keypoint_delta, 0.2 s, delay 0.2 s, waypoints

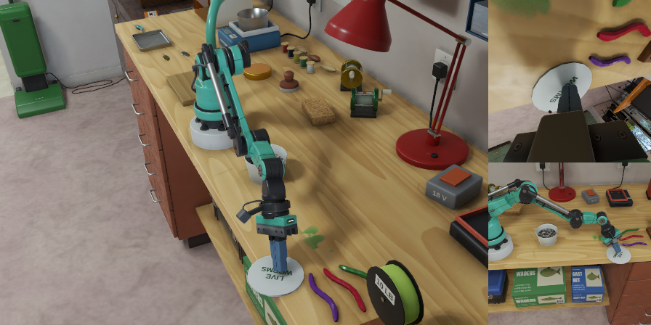R 17 732 761, 3 87 -49, 65 -39 -65, 0. Camera 1632, -4 55 84, 100 7 0

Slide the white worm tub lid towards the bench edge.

R496489500483508515514489483
